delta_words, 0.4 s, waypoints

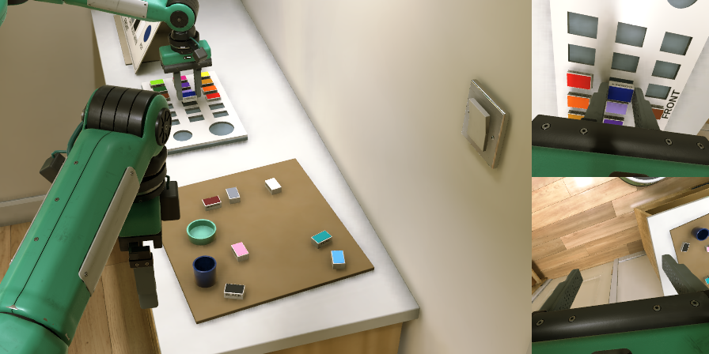R -150 646 652, 0 100 0, -13 0 99, 110. L -190 928 1501, 0 100 -1, -95 0 -30, 33. Camera 974, -1 62 79, 100 1 0

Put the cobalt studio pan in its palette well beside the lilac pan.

R right 0 tipaway 0 L down 10 near 1 close 8
